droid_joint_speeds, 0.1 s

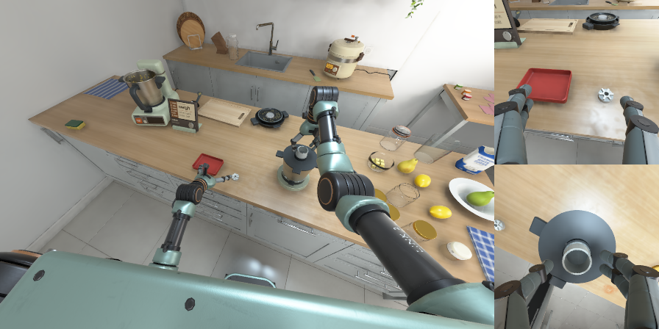R joints 56 -8 52 -4 -108 75, 661 -164 239, 0 0 -100, 34 -94 0, 69, tips 0 -44 145, 12 42 147, -12 42 147. L joints -9 2 105 9 -42 77, 563 230 107, 81 -8 -57, -15 -99 -7, 126, tips 0 75 145, 12 -74 147, -12 -74 147. Torso joints 929. Base. Head 8 52. Camera 129 11 763, 61 9 -79, 14 -99 0

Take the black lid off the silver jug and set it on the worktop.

[-0.08, 0.01, -0.19, 0.00, 0.27, 0.01, 0.52, 0.000, 0.019, 0.000, 0.000, -0.020, 0.000, 0.000, -0.020, 0.000, 0.00, 0.00, 0.00, 0.00, 0.00, 0.00, 0.00, 0.000, 0.000, 0.000, 0.000, 0.000, 0.000, 0.000, 0.000, 0.000, 0.000, 0.000, 0.000, 0.00, 0.00, 0.00]
